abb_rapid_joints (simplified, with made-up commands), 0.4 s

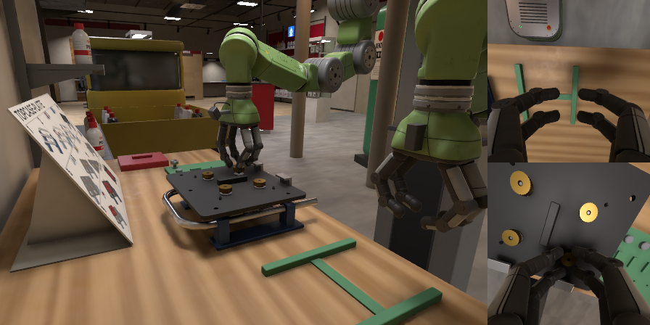R joints -13 -12 73 46 130 135 -150, 503 -100 101, 0 0 -100, 39 -92 0, 12, tips 18 -15 146, 18 13 146, -18 13 146, -18 -13 146. L joints 18 -21 63 75 69 -158 -38, 433 311 113, 0 0 -100, -1 100 0, 24, tips 18 20 131, 18 -20 131, -18 -20 131, -18 20 130. Torso joints 793. Base. Camera 818 536 302, -44 -85 -28, -89 46 0
T_ROB_R: MoveAbsJ [-13.1,-12.2,72.5,46.1,129.6,134.9,-150.1], v10, fine, tool0;
T_ROB_R: g_MoveTo 11.9;
T_ROB_R: Set_thumb [18.4,-15.1,146.0];
T_ROB_R: Set_index [18.4,12.8,145.8];
T_ROB_R: Set_middle [-18.4,12.9,145.7];
T_ROB_R: Set_ring [-18.4,-12.9,145.7];
T_ROB_L: MoveAbsJ [17.8,-21.1,63.2,74.6,68.9,-158.3,-38.2], v10, fine, tool0;
T_ROB_L: g_MoveTo 24.2;
T_ROB_L: Set_thumb [18.4,20.0,130.6];
T_ROB_L: Set_index [18.4,-20.2,130.7];
T_ROB_L: Set_middle [-18.4,-20.0,130.6];
T_ROB_L: Set_ring [-18.4,20.4,130.3];
Set_torso [793.4];
Set_base [0.0,0.0,0.0];

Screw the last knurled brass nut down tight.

T_ROB_R: MoveAbsJ [-13.1,-12.0,70.3,46.9,131.1,132.7,-148.6], v40, fine, tool0;
T_ROB_R: g_MoveTo 15.9;
T_ROB_R: Set_thumb [18.3,-16.5,146.5];
T_ROB_R: Set_index [18.4,15.6,146.2];
T_ROB_R: Set_middle [-18.4,15.7,146.1];
T_ROB_R: Set_ring [-18.4,-15.7,146.1];
T_ROB_L: g_MoveTo 24.3;
T_ROB_L: Set_thumb [18.4,20.8,130.1];
T_ROB_L: Set_index [18.4,-20.4,130.9];
T_ROB_L: Set_middle [-18.4,-20.7,130.5];
T_ROB_L: Set_ring [-18.4,21.0,130.4];
Set_base [-0.1,-0.1,0.0];
